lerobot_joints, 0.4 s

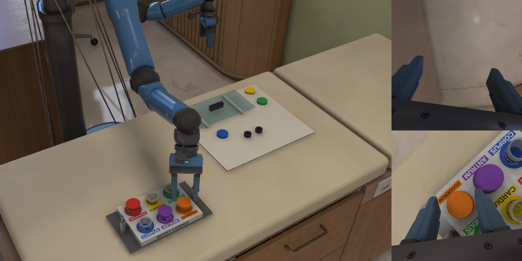R joints 80 37 70 -14 -80 -154, 140 -878 861, -16 -48 -86, -95 30 0, 52. L joints -18 22 93 0 -115 18, 529 67 816, 0 0 -100, 0 100 0, 94. Torso joints 598. Base. Camera -171 -1821 1925, 26 73 -63, 95 -30 4
{"right_j1.pos": 80.3, "right_j2.pos": 37.3, "right_j3.pos": 69.9, "right_j4.pos": -13.7, "right_j5.pos": -80.2, "right_j6.pos": -153.6, "right_grip.pos": 55, "left_j1.pos": -18.3, "left_j2.pos": 21.9, "left_j3.pos": 93.0, "left_j4.pos": 0.0, "left_j5.pos": -114.8, "left_j6.pos": 18.3, "left_grip.pos": 100, "t1.pos": 598.2, "forward.pos": 0.0, "left.pos": 0.0, "turn_left.pos": 0.0}

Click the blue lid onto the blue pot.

{"right_j1.pos": 72.9, "right_j2.pos": 28.5, "right_j3.pos": 87.6, "right_j4.pos": -16.8, "right_j5.pos": -90.7, "right_j6.pos": -149.2, "right_grip.pos": 55, "left_j1.pos": -18.3, "left_j2.pos": 21.9, "left_j3.pos": 93.0, "left_j4.pos": 0.0, "left_j5.pos": -114.8, "left_j6.pos": 18.3, "left_grip.pos": 100, "t1.pos": 598.2, "forward.pos": 0.0, "left.pos": -0.1, "turn_left.pos": 0.0}
